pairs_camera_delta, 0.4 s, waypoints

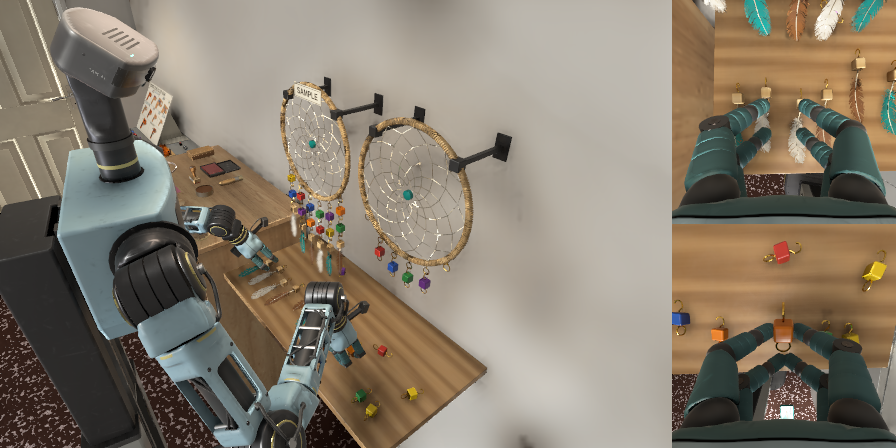R 25 311 981, 22 73 65, 58 44 -69, 14, tips 19 -16 130, 19 14 130, -19 6 127, -19 -5 127. L -212 110 1268, 44 53 72, 57 45 -68, 29, tips 19 23 131, 19 -23 131, -19 -22 131, -19 22 131. Base. Camera 874, -1 -84 -54

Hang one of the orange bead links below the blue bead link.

R: position x=+48 y=-101 z=+14 rotation rx=+22.0 ry=+15.4 rz=-26.6 grip=-14 thumb thumb_x=+0 thumb_y=+16 thumb_z=-6 index index_x=+0 index_y=-25 index_z=-12 middle middle_x=+0 middle_y=-16 middle_z=-9 ring ring_x=+0 ring_y=+15 ring_z=-9 | L: position x=+0 y=+0 z=+0 rotation rx=+0.1 ry=+0.0 rz=+0.0 grip=+1 thumb thumb_x=+0 thumb_y=+0 thumb_z=+1 index index_x=+0 index_y=+0 index_z=+0 middle middle_x=+0 middle_y=+0 middle_z=+0 ring ring_x=+0 ring_y=+0 ring_z=+0 | base forward=+0 left=+0 turn_left=+0.0
